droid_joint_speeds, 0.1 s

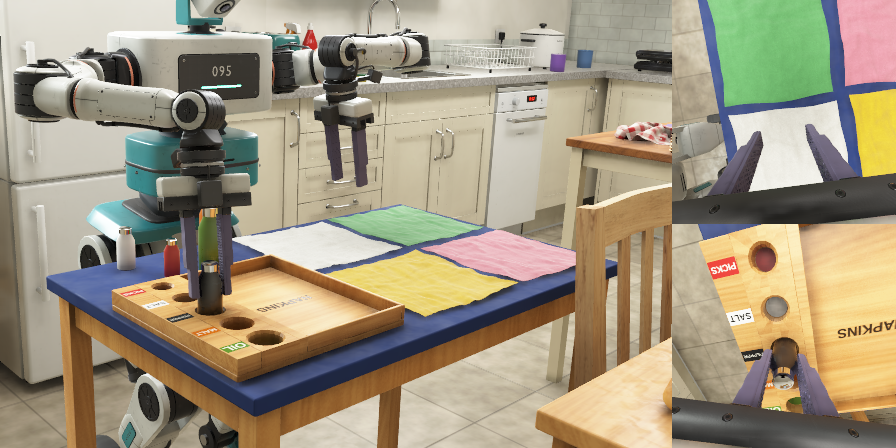R joints 92 44 -92 69 -97 80 -134, 618 -354 68, 20 -7 -98, 34 94 0, 36. L joints 102 34 -91 114 100 -101 -12, 383 153 134, 1 17 -98, 100 -2 0, 64. Torso joints 245. Base. Camera 1566 -1006 480, -70 67 -26, 68 73 3

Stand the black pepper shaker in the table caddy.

[-0.04, 0.00, -0.01, 0.00, -0.02, -0.05, 0.01, 0.76, 0.00, 0.00, 0.00, 0.00, 0.00, 0.00, 0.00, 0.50, 0.000, 0.000, 0.000, 0.00]
